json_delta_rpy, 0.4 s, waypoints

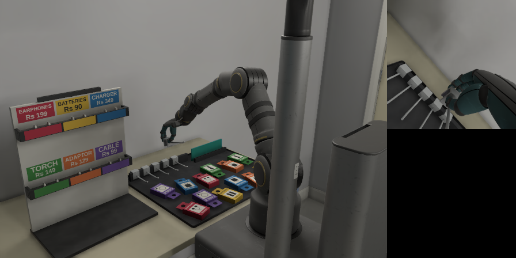R 631 -95 157, 10 2 -99, 99 6 10, 17, tips 12 44 100, 19 72 106, 3 74 105. Base. Camera -415 714 682, 70 -63 -34, -67 -75 0

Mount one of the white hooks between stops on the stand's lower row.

{"arm": {"position": {"x": -73.3, "y": 140.5, "z": 45.2}, "rotation": {"roll": -0.8, "pitch": 6.7, "yaw": 1.9}, "grip": 0.02, "thumb": {"thumb_x": 0.8, "thumb_y": 9.9, "thumb_z": -5.7}, "index": {"index_x": 0.0, "index_y": -5.3, "index_z": 0.0}, "middle": {"middle_x": 0.5, "middle_y": -6.8, "middle_z": -0.8}}, "base": {"forward": 0.0, "left": 0.1, "turn_left": 0.0}}
